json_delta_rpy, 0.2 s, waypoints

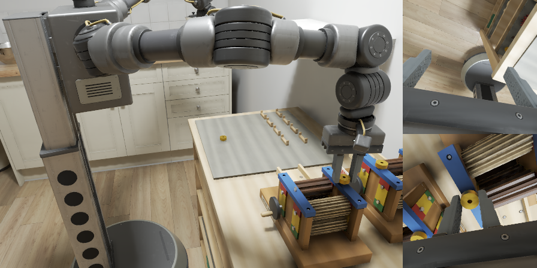R 538 -615 159, 0 0 -100, -93 37 0, 26. L 551 311 220, 0 0 -100, 0 -100 0, 110. Base. Camera 68 -1049 575, 27 85 -46, 95 -32 -5

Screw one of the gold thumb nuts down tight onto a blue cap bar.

{"right": {"position": {"x": 0.2, "y": -0.1, "z": -1.2}, "rotation": {"roll": 0.2, "pitch": 0.3, "yaw": -53.0}, "grip": 0.01}, "left": {"position": {"x": 0.1, "y": 0.4, "z": -0.5}}}
